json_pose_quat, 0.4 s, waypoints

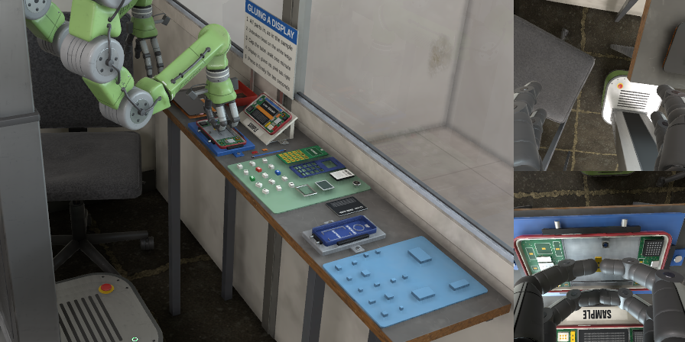R 433 -69 26, 12 0 -99, 0 100 0, 1, tips 19 -9 131, 18 8 131, -18 5 129, -18 -6 129. L 352 314 78, 0 0 -100, 12 -99 0, 126, tips 18 74 147, 18 -74 147, -18 -74 147, -18 74 147. Base. Camera -405 -1746 961, 43 76 -49, 88 -47 5
{"right": {"position": [0.433, -0.069, 0.026], "rotation": [0.061, 0.002, 0.998, -0.001], "gripper": 0.001, "thumb": [0.019, -0.009, 0.131], "index": [0.018, 0.008, 0.131], "middle": [-0.018, 0.005, 0.129], "ring": [-0.018, -0.006, 0.129]}, "left": {"position": [0.352, 0.314, 0.078], "rotation": [0.001, 0.998, 0.058, 0.000], "gripper": 0.126, "thumb": [0.018, 0.074, 0.147], "index": [0.018, -0.074, 0.147], "middle": [-0.018, -0.074, 0.147], "ring": [-0.018, 0.074, 0.147]}, "base": [0.000, 0.000, 0.000]}

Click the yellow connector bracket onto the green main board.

{"right": {"position": [0.420, -0.108, 0.026], "gripper": 0.000, "thumb": [0.019, -0.001, 0.126], "index": [0.018, -0.004, 0.123], "middle": [-0.018, -0.004, 0.124], "ring": [-0.018, 0.004, 0.123]}}
